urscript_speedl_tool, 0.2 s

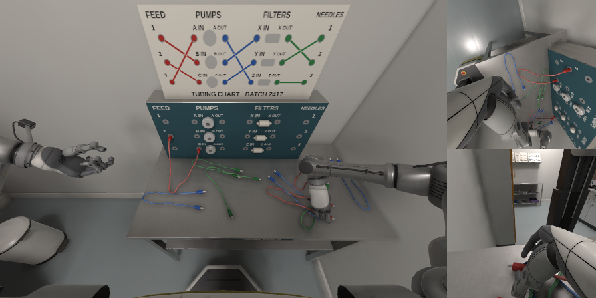R 451 660 242, 50 83 -23, -42 -1 -91, 16, tips 16 28 122, 18 74 124, 7 47 80, -11 43 72. L -358 347 311, 95 0 30, 0 -100 0, 17, tips 16 -28 122, 17 -74 123, 7 -47 80, -11 -44 71. Base. Head 0 46. Camera 687, 0 72 69, 100 0 0

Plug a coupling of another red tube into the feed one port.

speedl(in_tool([-0.021, 0.002, 0.061, 0.00, 0.00, 0.00]), a=5) # right
rq_move(216) # right
set_thumb([0.000, 0.000, 0.000]) # right
set_index([0.000, 0.000, 0.000]) # right
set_middle([0.000, 0.000, 0.000]) # right
set_ring([0.000, 0.000, 0.000]) # right
speedl(in_tool([0.000, 0.000, 0.000, 0.00, 0.00, 0.00]), a=5) # left
rq_move(213) # left
set_thumb([0.000, 0.000, 0.000]) # left
set_index([0.000, 0.000, 0.000]) # left
set_middle([0.000, 0.000, 0.000]) # left
set_ring([0.000, 0.000, 0.000]) # left
set_base([0.000, 0.000, 0.00])
set_head([0.00, 0.00])
